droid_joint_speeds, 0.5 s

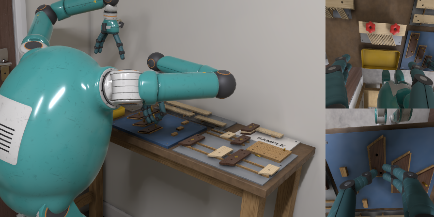R joints 96 61 -63 132 92 -94 3, 360 -124 36, -1 -1 -100, 2 100 -1, 10, tips 0 -13 144, 12 14 147, -12 14 146. L joints 123 74 -65 106 -65 106 -25, 438 198 237, 0 0 -100, 0 -100 0, 126, tips 0 75 145, 12 -74 147, -12 -74 147. Torso joints 415. Base. Camera -848 -1065 640, 75 56 -34, 61 -79 5

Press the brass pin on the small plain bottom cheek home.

[-0.03, -0.01, -0.02, -0.01, -0.05, 0.02, -0.01, 0.89, 0.000, -0.006, 0.004, 0.000, 0.000, 0.000, 0.000, 0.000, 0.000, 0.00, 0.00, 0.00, -0.01, 0.00, 0.00, 0.00, 0.00, 0.000, 0.000, 0.000, 0.000, 0.000, 0.000, 0.000, 0.000, 0.000, -0.001, 0.000, 0.000, 0.000]
